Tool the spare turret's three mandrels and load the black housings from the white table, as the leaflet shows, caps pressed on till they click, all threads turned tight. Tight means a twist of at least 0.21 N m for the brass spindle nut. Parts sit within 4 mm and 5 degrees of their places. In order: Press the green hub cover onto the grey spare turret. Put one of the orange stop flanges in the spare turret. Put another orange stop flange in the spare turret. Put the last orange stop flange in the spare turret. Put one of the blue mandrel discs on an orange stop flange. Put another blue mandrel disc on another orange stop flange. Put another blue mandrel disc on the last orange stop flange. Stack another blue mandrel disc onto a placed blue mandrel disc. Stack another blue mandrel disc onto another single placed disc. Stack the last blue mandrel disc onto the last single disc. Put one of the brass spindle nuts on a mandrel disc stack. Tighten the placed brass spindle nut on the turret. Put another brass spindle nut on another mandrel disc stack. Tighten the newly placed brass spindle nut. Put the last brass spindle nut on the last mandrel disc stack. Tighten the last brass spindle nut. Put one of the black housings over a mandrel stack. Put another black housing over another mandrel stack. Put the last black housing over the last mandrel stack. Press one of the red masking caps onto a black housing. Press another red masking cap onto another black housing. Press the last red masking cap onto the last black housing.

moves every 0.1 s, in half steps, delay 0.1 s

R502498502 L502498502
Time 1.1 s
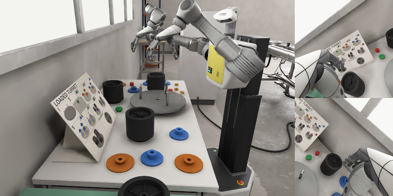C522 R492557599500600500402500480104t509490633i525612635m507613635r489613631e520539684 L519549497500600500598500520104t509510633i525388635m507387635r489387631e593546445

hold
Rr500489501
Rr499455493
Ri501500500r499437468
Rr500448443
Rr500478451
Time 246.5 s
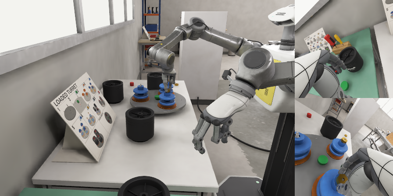C522 R528604541500600500535500594023t515530634i527567635m507570636r489547560e570522577 L546583374500600500587500550071t512492634i526406635m507406636r489456571e654521360

Rt503531489
R508498502t501518495i498494498m500491496
R508494502t500502500i500499500m500499500
R508492500t500499500i500501500m500501500
R506490500
R506478502i499500500m500501500
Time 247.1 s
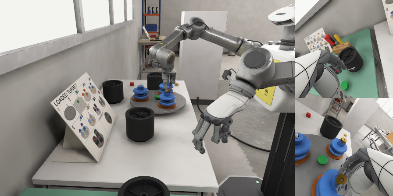C522 R529603541500600500535500594028t515527635i527569636m507571636r489547560e570522577 L546583374500600500587500550071t512492634i526406635m507406636r489456571e655521360

R506456508t500500499i500500499m500501500e512470497
R513444527500498500500t500497500i500504500m500504500e526446507
R531450558500494500500t499494500i500509500m500507500r500498505e536440540
R546460586500490500500t499492500i499511501m500510500e543450572
R551466599500490500500t499491500i499512500m500510500r500499506e548462586
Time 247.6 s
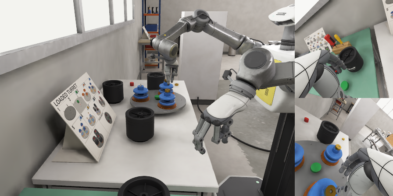C522 R535592551499600500531501595040t514522634i527577635m507579636r489545564e578509586 L546583374500600500587500550071t512492634i526406635m507406636r489456571e654521360

R549470600500490498500t499491500i499511500m500510500r500499506e550470587
R549470598500490498500t499493500i500509500m500507500r500499505e554474585
R549472596502490498500i500505500r500499504e558478583
R549470596502490500500e564482581
R549470596502490500500e568488579
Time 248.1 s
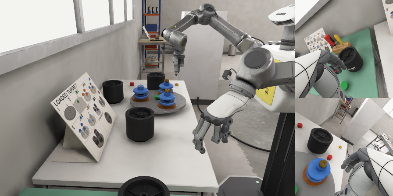C522 R547584576499600499522501597061t512513634i526590636m507589636r489544571e595502610 L546583374500600500587500550071t512492634i526406635m507406636r489456571e654522360

R551470599500490498500e574494580
R549474598500490498500e576500578
R549478596502492498500e579506574
R542494580502492500500e563512559
R526518549
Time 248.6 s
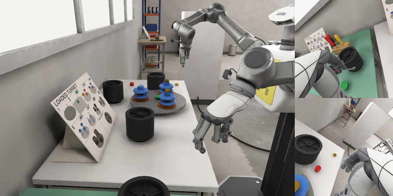C522 R559579599499600499514501599061t512513634i526590636m507589636r489544571e615502630 L546583374500600500587500550071t512492634i526406635m507406636r489456571e654522360

R511528523
R504518508502500498500
hold
hold
hold
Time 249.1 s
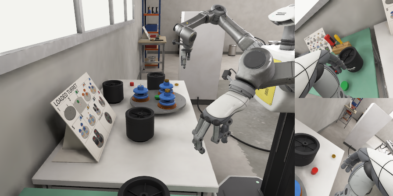C522 R560583602500600500513500599061t512513634i526590636m507589636r489544571e616504632 L546583374500600500587500550071t512492634i526406635m507406636r489456571e654522359

hold
hold
B506500500
B518500499
B531501499
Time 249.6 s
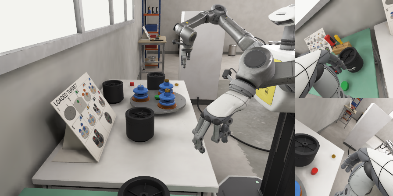C522 R559582602500600500513500599061t512513634i526590636m507589636r489544571e613504632 L544582374499600500587501550071t512492634i526406635m507406636r489456571e651522360

B542501498
B548500498
B551500498
B547500499
B540500499
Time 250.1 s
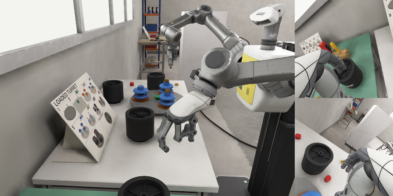C522 R534583604500600500514500599061t512513634i526590636m507589636r489544571e590504633 L517583376500600500587500549071t512492634i526406635m507406636r489456571e626522361

R510496500 B529500499
B515501499
hold
hold
hold
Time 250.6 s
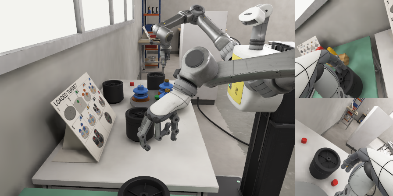C522 R528582605500600500514500599061t512513634i526590636m507589636r489544571e583504634 L511582377500600500587500549071t512492634i526406635m507406636r489456571e619521362

hold
hold
hold
hold
hold
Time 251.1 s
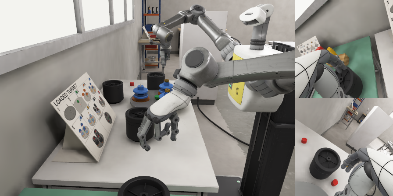C522 R527583605500600500514500599061t512513634i526590636m507589636r489544571e583504634 L510583377500600500587500549071t512492634i526406635m507406636r489456571e618522361

hold
hold
R513512525500498500500
R526524549500494500500
R539534572500492500500
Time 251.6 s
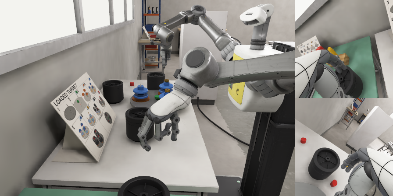C522 R529585609500600500512500599061t512512634i526590636m507589636r489544571e587506637 L510583377500600500587500549071t512492634i526406635m507406636r489456571e618522361

R546540584500492500500
R548544590500492500500
R548546590500490500500
R546546588502490502500
R546544588502490502500
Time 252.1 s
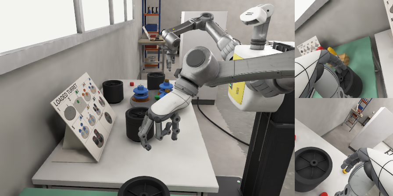C522 R541597632500600499504501600061t512512634i526590636m507589636r489544571e608519652 L510583377500600500587500549071t512492634i526406635m507406636r489456571e618522361

R546544588500490500500
R548544588500492500500
R548544590502492500500
R548544588502490502500
R546548584502490502500
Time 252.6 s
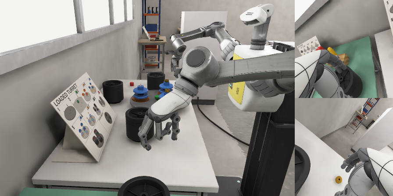C522 R553609655500600499495501600061t512512634i526590636m507589636r489544571e633533658 L510583377500600500587500549071t512492634i526406635m507406636r489456571e618522361

R540552576502492500500
R526550549502496500500e520502497
R513544523e494486498
R504526506e486488499
Re496500502
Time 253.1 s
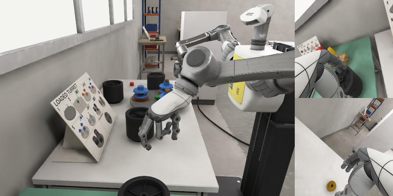C522 R558621666501600500491500600061t512512634i526590636m507589636r489544571e639535658 L510583377500600500587500549071t512492634i526406635m507406636r489456571e618522361

R502498498
hold
hold
hold
hold
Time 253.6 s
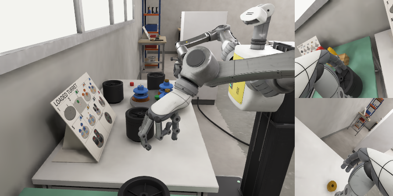C522 R558621666500600500491500600061t512512634i526590636m507589636r489544571e639536658 L510583377500600500587500549071t512492634i526406635m507406636r489456571e618522361

R500498498
R498498498
hold
hold
hold
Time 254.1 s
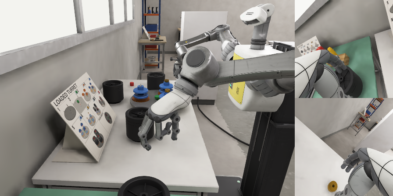C522 R558621666500600500491500600061t512512634i526590636m507589636r489544571e638535658 L510583377500600500587500549071t512492634i526406635m507406636r489456571e618522361

R504518500t501505500i500497500m500496500
R506540500t501508500i500493500m500493500
R506556500t502510500i500490500m500490500
R504560500t502511500i500489500m500489500
R502554500t502510500i500489500m500489500
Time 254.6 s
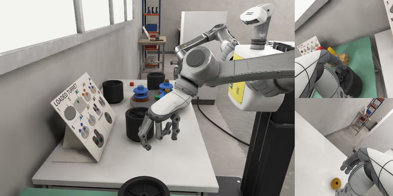C522 R559631666500600500491500600040t514523634i526579636m507579636r489544571e632534658 L510583377500600500587500549071t512492634i526406635m507406636r489456571e618522361

R502538500t502510500i500489500m500489500
R502518500t501509500i500494500m500494500
Rt500498500i500494500m500499500
Rt501507498i499496499m499495498
R502500500t502521493i498490497m499488495r500500497
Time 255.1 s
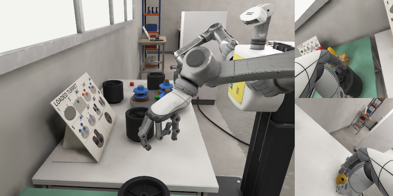C522 R559637666500600500491500600026t515528635i526569636m507571636r489544571e627533658 L511583377500600500587500549071t512492634i526406635m507406636r489456571e618522361

Rt503532488i498487495m499484493
Rt502526491i498489496m500488495r500500497
Rt502526492i498488496m500486495r500500497
R502494500t502525492r500500497
R502470498t502525491r500500497
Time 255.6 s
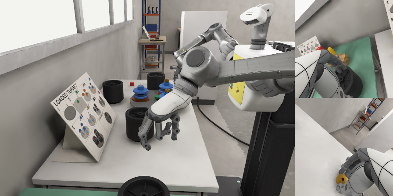C522 R559637666500600500491500600023t515530634i526569635m507570636r489544566e628533658 L510583377500600500587500549071t512492634i526406635m507406636r489456571e618522361

R500440496500498500500t502524492r500501497
R496412490500496500500t502523493i498489497m499487495r500501497
R489396479500492500500t502526491i498487496m499486494r500501497e542498494
R478398463500484500500t502529490i498486495m499484493r500501497e524494495
R466408448500478500500t503531489i497485495m500483493e504494498
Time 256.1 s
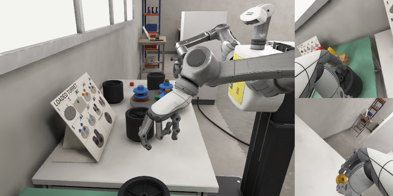C522 R556615662500600500485500599023t515531634i526568635m506570636r489545561e639534657 L511583377500600500587500549071t512492634i526406635m507406636r489456571e618522361

R453422434500472500500t503530489r500501499e480492501
R448440421500468500500t502530489m500484493
R444456415500464500500t502530489
R440466411500462500500t502529489i498486495
R440472409500460500500t502529489
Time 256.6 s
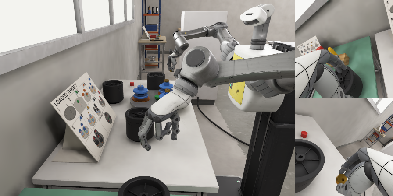C522 R542601642500600501457499590023t515530634i526568635m507570636r489546560e629530658 L510583377500600500587500549071t512492634i526406635m507406636r489456571e618522361

R440474407498460500500t502529490m499485494
R440474409498462500500t502528490
R440474409498462502500t502528490
R440474409498460502500t502528491i497487496e427472478
R440476409498460500500t502527491
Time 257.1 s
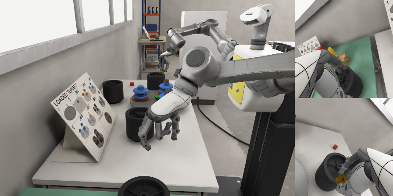C522 R526594618500600500428500569023t515530634i526568635m506570636r489546560e610524654 L510583377500600500587500549071t512492634i526406635m507406636r489456571e618522361

R440474409500462502500t502527491
R440476409498462502500t502527491
R440474411498462502500t501527491m500486494
R438474411498460502500t501527491
R438476411498460500500t501526491i498487496e430482461
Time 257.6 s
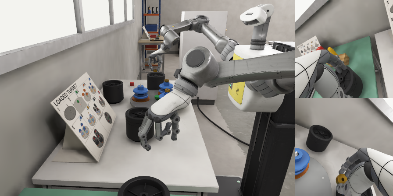C522 R509588594500600501408500540023t515530634i525569635m507570636r489546560e591519647 L510583377500600500587500549071t512492634i526406635m507406636r489456571e618522361

R438476409498462500500t501526491e430482457
R440476411498462502500t501526491
R442480413498462504500t501527491
R446508421498464502500t501527491
R455538436498470502500t501527491
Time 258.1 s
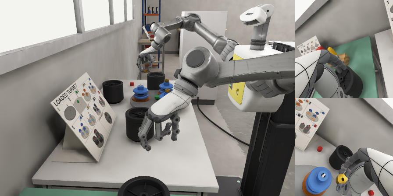C522 R493584571501600501400501507023t515530634i526569635m507570636r489546560e573517636 L510583377500600500587500549071t512492634i526406635m507406636r489456571e618522361

R472554463498482502500t501527491
R491552488t501527491
R502530502t501527491
R504510504t501526491
Rt501526491
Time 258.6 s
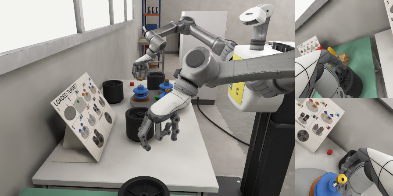C522 R490594566500600500400500499023t515530634i526569635m507570636r489546560e567521633 L510583377500600500587500549071t512492634i526406635m507406636r489456571e619522361

Rt501526491
Rt501527491
Rt500527491
R504498504t500527491
R504498506t500527491
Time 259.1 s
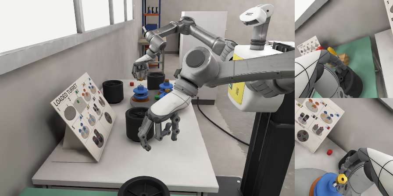C522 R490595566500600500400500499023t515530634i526569635m507570636r489546560e567521633 L510583377500600500587500549071t512492634i526406635m507406636r489456571e618522361

Rt500527491
Rt500527491
Rt500527491
Rt500527491
R502508500t500526491e492498494
R500522498t500526491
R500530498t500527491
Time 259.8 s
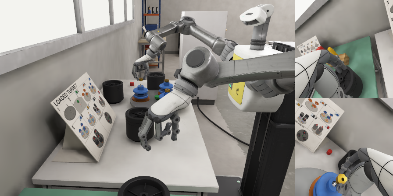C522 R490596566500600500400500499023t515530634i526569635m507570636r489546560e566521633 L510583377500600500587500549071t512492634i526406635m507406636r489456571e618521361

R500528500t500527491
R502520502t500527491
R502516502t500527491
R504512500t500527491
R502506500t500527491
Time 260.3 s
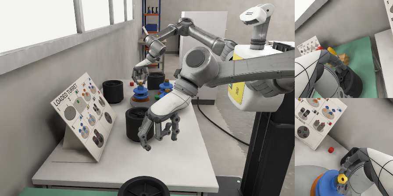C522 R489602566500600500400500499023t515530634i526568635m507570636r489546560e565524633 L510583377500600500587500549071t512492634i526406635m507406636r489456571e618521361

Rt500527490
Rt500527490
Rt500527490
R502502500500512500500t500529490m499485494
R502502500500534500500t500530489i498486495
R502502500500562500500t500530489
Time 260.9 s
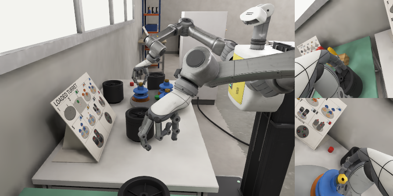C522 R489602566500600500400500505023t515530634i526568635m506570635r489546560e563523631 L510583377500600500587500549071t512492634i526406635m507406636r489456571e618521361

R500502500500590500500t500530489e445482429
R500502500502606500500t500530489
R500502500502610498500t500530489
R500502500502610498500t500530489
R500502500502610500500t500530489
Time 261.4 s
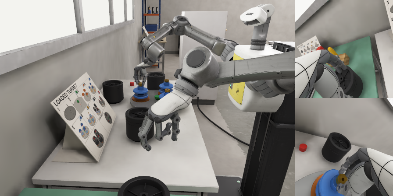C522 R489602566500600499437500578022t515530634i526568635m506570635r489546560e549521612 L510583377500600500587500549071t512492634i526406635m507406636r489456571e618522361

R502502502502612500500t500530489e448524421
R502502502500612498500t499530489e458518424
R502502502500612498500t499530489e466506422
R502502502500610500500t499529489e473502429
R502500502500610500500t499529489
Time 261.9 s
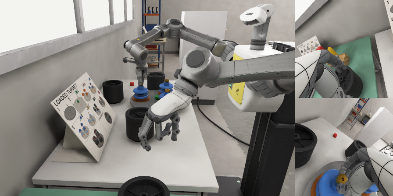C522 R489603566500600500532500595022t515530634i526568635m506570635r489546560e540523594 L510583377500600500587500549071t512492634i526406635m507406636r489456571e618522361

R502500502500610500500t499529489
R502502502500610500500t499529490e482552497
R504500502500610500500t499529490
R504500502498612502500t499529490
R504502502498610502500t499529490
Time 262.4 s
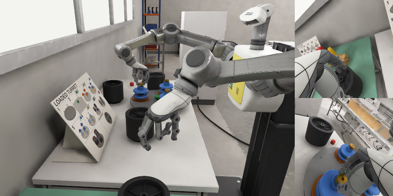C522 R489602567500600501597500525022t515530634i526568635m506570636r489546560e537534596 L510583377500600500587500549071t512492634i526406635m507406636r489456571e619521361

R504500502498610502500t499528490
R504500502498610500500t499528490e527510567
R504500502496612500500t498528490
R504500502498612502500t498528490m500486494e548504590
R504500502498610502500t498528490i497487496
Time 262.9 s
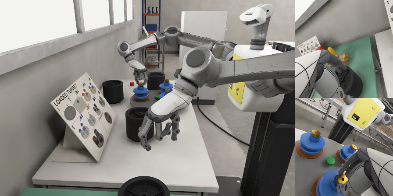C522 R489603566500600501574501433022t515530634i526568635m506570635r489546560e545536615 L510583377500600500587500549071t512492634i526406635m507406636r489456571e619521361

R504500502496612502500t498528490
R504500500496612502500t498529490
R504500500498612502500t498529490e571464564
R502500500498612502500t498529490
R502500500498610502500t498529490
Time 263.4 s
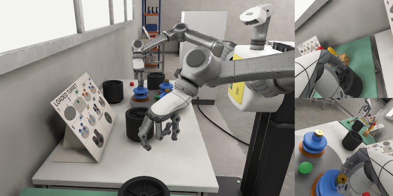C522 R489603566501600502484502401023t515530634i526568635m507569635r489546560e563528633 L510583377500600500587500549071t512492634i526406635m507406636r489456571e618522361

R504498500496600504500t498529490
R504500500498580502500t498529490m500487495
R502500500498552502500t498529490
R504498500500524502500t498529490
Rt498528490
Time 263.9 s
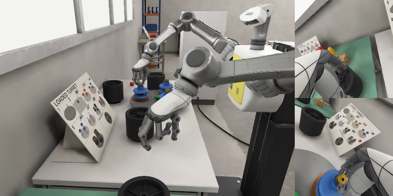C522 R489603566500600500425500434023t515530634i526568635m507570635r489546560e569513630 L510583377500600500587500549071t512492634i526406635m507406636r489456571e618522361

Rt498528490
Rt498528490
R502500502500496498500t498514496i499493498m500493498
R502500502500492498500t500499500i500499500m500499500
R502500504500478500500i500501500m500501500
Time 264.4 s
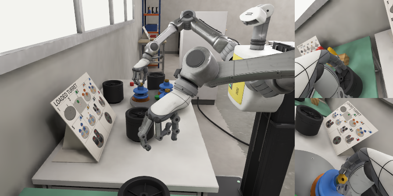C522 R489603566500600500425500434024t515529634i526568635m507570636r489546560e569513630 L510583377500600500587500549071t512492634i526406635m507406636r489456571e618522361

R502500504500460500500
R502500504500436500500t500500499i500501500m500501500
R502500504500410500500i500501500e464580508
R502500504498394500500t499496500i500505500m500505500
R502500502498390498500t499495500i499507499m500507499r500498505
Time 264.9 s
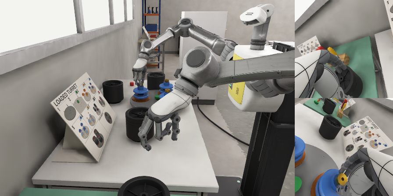C522 R489603566500600501471501404029t515527633i526572636m507573636r489546560e562530633 L510583377500600500587500549071t512492634i526406635m507406636r489456571e618522361

R502500500500388498500i499507499m500507498r500499506
R500498498500390500500t500499501i500503500m500502500r500499506e422528418
R500498498500390498500r500499506
R502496500502390498500t500501500i500499500m500498500
R502500500504390500500i500499500r500499503
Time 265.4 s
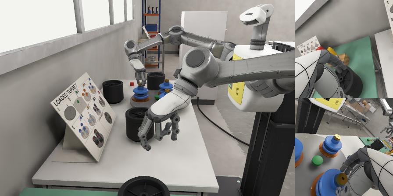C522 R489603567499600499565499424039t514523635i526578635m507579636r489544569e545538615 L510583377500600500587500549071t512492634i526406635m507406636r489456571e619522361

R502498500504388500500
R502498500504388498500
R502496500504390500500
R502498500504390500500e483460429
R502496502504390500500e495442438
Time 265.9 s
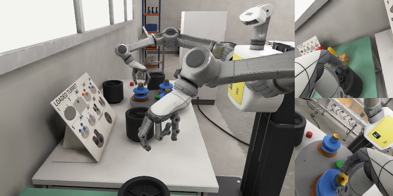C522 R489603566500600498599501513038t514524634i526578635m507578635r489543571e537535597 L510583377500600500587500549071t512492634i526406635m507406636r489456571e619521361

R502496502504388502500
R502496502504388502500
R500496502504388502500
R500496502502390502500
R500496502502390502500e527450519
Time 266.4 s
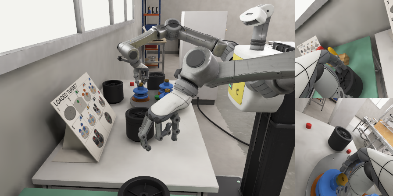C522 R489603566500600500542500591038t514524634i526578635m507578635r489543571e540521594 L510583377500600500587500549071t512492634i526406635m507406636r489456571e619522361

R502496500502388502500
R502496500502388502500e535470554
R502496502500390500500
R502496502500390500500
R502496502498390502500
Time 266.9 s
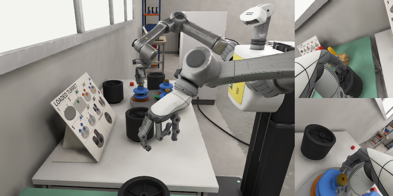C522 R489603566501600501447500585038t514524634i526578635m507578635r489543571e551513608 L510583377500600500587500549071t512492634i526406635m507406636r489456571e618521361

R504496500498388502500e560502587
R504496502498388502500
R504496502498400502500
R502496502496420502500
R502498502496448502500e524516535
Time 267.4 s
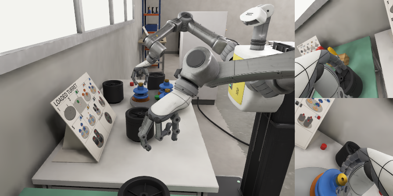C522 R489603566501600502400501506038t514524634i526578635m507578635r489543571e564517628 L511583377500600500587500549071t512492634i526406635m507406636r489456571e618522361

R502498502496476502500
hold
hold
R502498500
hold
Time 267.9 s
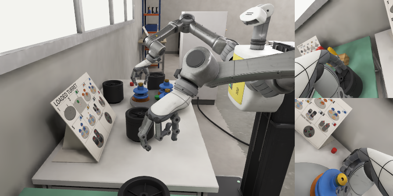C522 R489603566500600500401500490038t514524634i526578635m507578635r489543571e566517630 L510583377500600500587500549071t512492634i526406635m507406636r489456571e618521361

Rt500501500i500498500m500499500
R502498500500506500500t501504500i500495500m500496500
R502498500500512500500i500495500
R502498500500512500500t501504500i500495500m500496500
R502500502500510500500t500500501i500495500m500496500
R502500502500512500500t500499500m500496500
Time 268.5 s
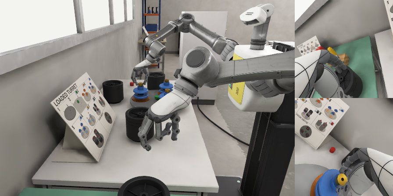C522 R489603566500600500400500497029t515527634i526571635m507573635r489543571e565517629 L510583377500600500587500549071t512492634i526406635m507406636r489456571e618521361

R502498502502518500500t500506498i500497499m499498499
R502498502502532500500t502521494i499491497m499493497r500501498
R504498502500550500500t503532489i498486495m499487494r500500497
R502498500500578502500t503532489i497485495m500487495r500500497
R500498500502600500500t503531489i497484495m500486495r500500497e442484415
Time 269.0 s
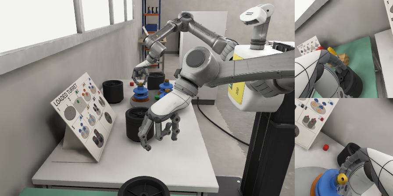C522 R489603566500600499404500527023t515530633i526569635m506570634r489544569e560514622 L510583377500600500587500549071t512492634i526406635m507406636r489456571e618521361

R500498500502610500500t503530489m500487495r500500497
R500498502502612500500t502527491i498486496m499489496r500500497
R500498502502614500500t502524492i498489496m499491496r500501497e442516413
R500498502502612500500t501521494i498490497m500492497r500501497
R500498502502612500500t501518495i498491497m500493498r500501497
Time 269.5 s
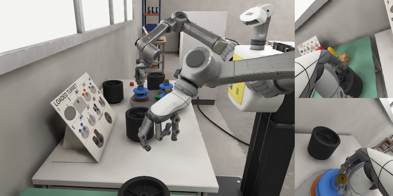C522 R489603566500600500470500595023t515529634i526568635m506569634r489544564e545516601 L510583377500600500587500549071t512492634i526406635m507406636r489456571e618521361

R502500502500614500500t500517496i498492498m500494498
R502500502500614500500t500516496r500501498
R502500504500612500500t500515496i498493498m500494498e469554470
R502500504498612500500t500513497r500501499e477542477
R502500504498612500500t500513497m500495498e485538489
